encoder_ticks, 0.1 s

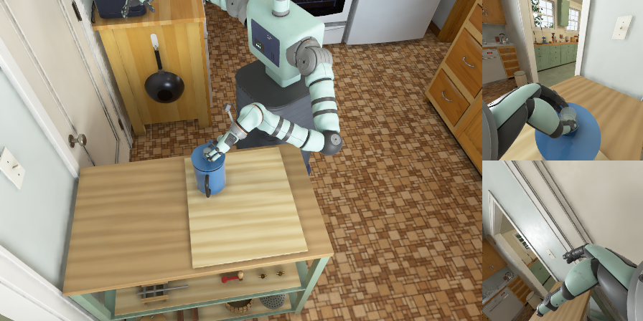R joints 32 86 -2 114 -80 30 -114, 496 -244 467, 21 97 -13, 98 -20 6, 81, tips 13 -10 103, 18 89 104, 3 90 105. L joints 27 59 -14 124 56 -85 129, 530 267 206, 48 -53 -70, -74 -67 1, 24, tips 14 -21 104, 18 -58 105, 3 -58 105. Torso joints 273. Base. Camera 875 963 1168, -34 -50 -80, -83 56 0
2415,3026,2025,3349,1140,2390,753,81,13,-10,103,18,89,104,3,90,105,2357,2717,1883,3459,2680,1086,3520,24,14,-21,104,18,-58,105,3,-58,105,273,0,0,2048

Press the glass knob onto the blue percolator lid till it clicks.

2414,3026,2025,3349,1140,2390,753,81,13,-10,103,18,89,104,3,90,105,2349,2712,1880,3455,2666,1097,3514,10,17,-49,93,17,-41,99,3,-48,101,273,0,0,2048
